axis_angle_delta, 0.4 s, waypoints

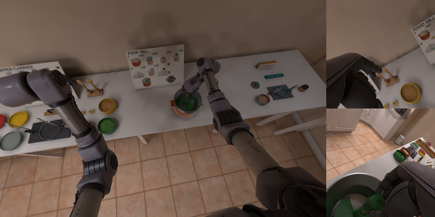R 549 -327 194, 0 -1 -100, -13 99 -1, 28, tips 14 25 125, 22 68 126, 5 68 125, -11 40 66, -27 38 59. L 602 236 462, 0 0 -100, -100 0 0, 96, tips 15 12 123, 26 -105 124, 5 -106 125, -16 -106 122, -40 -102 103. Base. Camera 216 -20 930, 38 -14 -92, -35 -94 0

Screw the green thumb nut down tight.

right position: -0.1 0.1 -0.1; rotation: 0.00 0.00 -1.00 49.9; gripper: 0.9; thumb: 0.3 2.3 -0.7; index: -0.1 -1.2 -0.3; middle: 0.0 -1.0 -0.3; ring: 0.0 0.0 -0.5; little: 0.0 0.0 -0.4
left position: 0.0 0.0 0.0
base: 0.0 0.0 0.0
